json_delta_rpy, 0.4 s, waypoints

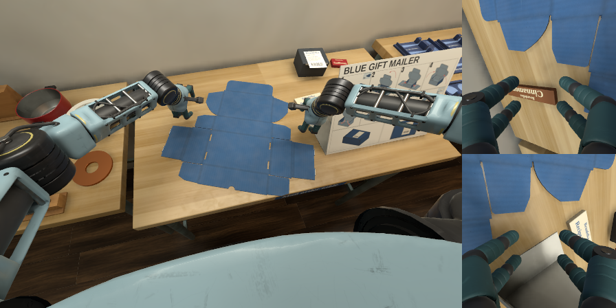R 500 -382 83, 40 -17 -90, 83 -34 44, 50, tips 19 -33 131, 19 33 131, -19 33 131, -19 -33 131. L 665 29 85, 52 -21 -83, -77 32 -56, 49, tips 19 33 131, 19 -33 131, -19 -33 131, -19 33 131. Base. Head -13 60. Camera 119 -16 631, 48 -11 -87, -22 -97 0

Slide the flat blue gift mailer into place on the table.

{"right": {"position": {"x": -1.3, "y": 4.6, "z": -53.2}, "thumb": {"thumb_x": 0.0, "thumb_y": -0.1, "thumb_z": -0.6}, "index": {"index_x": 0.0, "index_y": 0.2, "index_z": -0.2}, "middle": {"middle_x": 0.0, "middle_y": 0.2, "middle_z": -0.2}, "ring": {"ring_x": 0.0, "ring_y": -0.4, "ring_z": -0.2}}, "left": {"position": {"x": -0.5, "y": 5.1, "z": -54.7}, "thumb": {"thumb_x": 0.0, "thumb_y": 0.1, "thumb_z": -0.2}, "index": {"index_x": 0.0, "index_y": -0.3, "index_z": 0.0}, "middle": {"middle_x": 0.0, "middle_y": -0.3, "middle_z": 0.0}, "ring": {"ring_x": 0.0, "ring_y": 0.3, "ring_z": 0.0}}, "base": {"forward": 0.0, "left": 0.1, "turn_left": 0.0}}
